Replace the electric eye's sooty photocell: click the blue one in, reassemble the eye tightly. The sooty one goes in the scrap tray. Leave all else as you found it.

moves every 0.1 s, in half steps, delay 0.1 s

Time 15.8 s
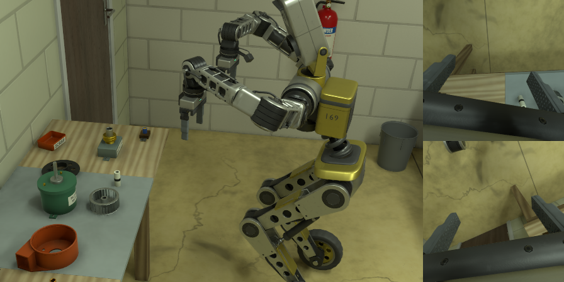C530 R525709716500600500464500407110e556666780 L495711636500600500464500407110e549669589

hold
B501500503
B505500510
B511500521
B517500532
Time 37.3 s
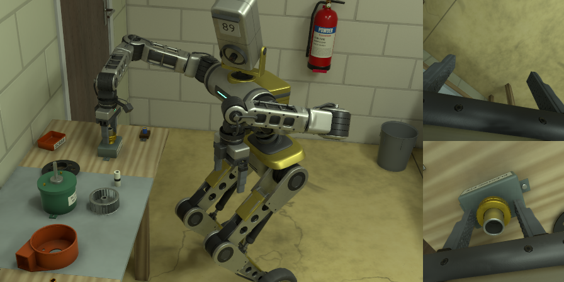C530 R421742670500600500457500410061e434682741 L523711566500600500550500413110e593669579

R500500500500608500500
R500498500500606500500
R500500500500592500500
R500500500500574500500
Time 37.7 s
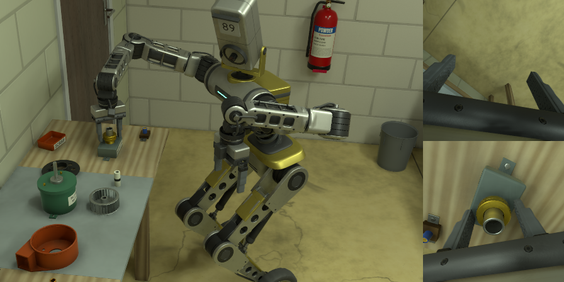C530 R421742670500600500405500470061e434680741 L523711566500600500550500413110e593669579

R500500500500542500500e503490499
R500500500500514500500
hold
hold
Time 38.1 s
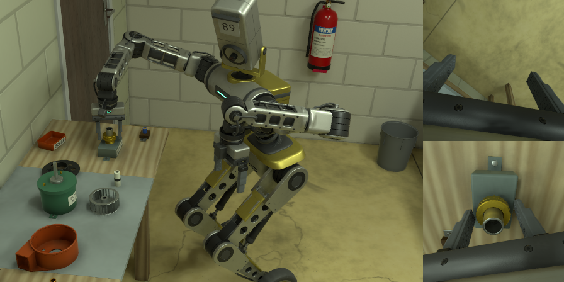C530 R421742670500600500402500482061e435679741 L523711566500600500550500413110e593669579

R500500500500500500460
R500500500500500500460
R500500500500500500460
R500500500500500500490
R500500500500494500490
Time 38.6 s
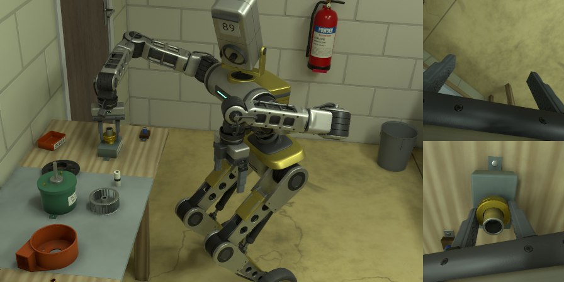C530 R421742670500600500402500482045e435679741 L523711566500600500550500413110e593669579

R500500500500470500490
R500500500500444500500
R500500500500418500500
R500500500500400500500e498510503
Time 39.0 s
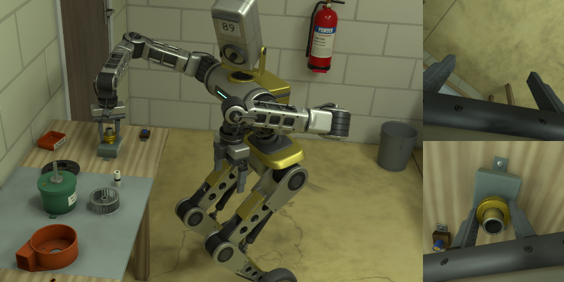C530 R421742670500600500416500446045e434681741 L523711566500600500550500413110e593669579

R500500500500392500500
R502500501500392500500e499506502
R502500501500392500500
R502500501500392500500
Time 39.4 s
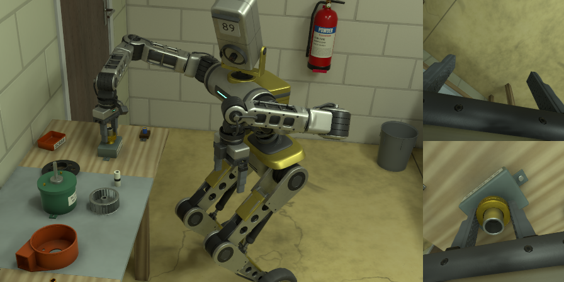C530 R421742670500600500470500405045e434682741 L523711566500600500550500413110e593670579

R502500501500392500500e498510503
R502500501500392500500
R502500501500392500500e499504502
R502500501500392500500
